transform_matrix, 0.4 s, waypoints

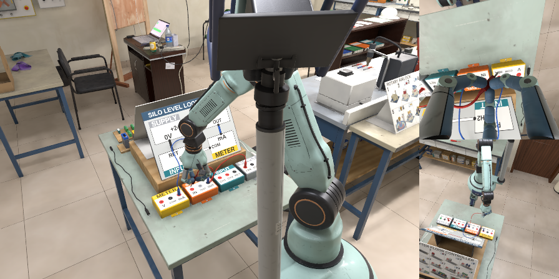R 393 160 181, 7 0 -100, 64 77 5, 8, tips 0 -13 132, 9 4 131, -11 8 133. Base. Camera -372 534 907, 73 -42 -54, -52 -86 -2
matrix: -0.763 0.642 0.074 0.393 0.644 0.765 0.004 0.160 -0.054 0.051 -0.997 0.181; gripper: 0.008; thumb: 0.000 -0.013 0.132; index: 0.009 0.004 0.131; middle: -0.011 0.008 0.133
base: 0.000 0.000 0.000

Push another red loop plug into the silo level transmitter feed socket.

matrix: -0.781 0.603 0.164 0.431 0.572 0.795 -0.199 0.126 -0.250 -0.062 -0.966 0.171; gripper: 0.000; thumb: 0.000 -0.008 0.129; index: 0.008 0.005 0.131; middle: -0.005 0.000 0.127
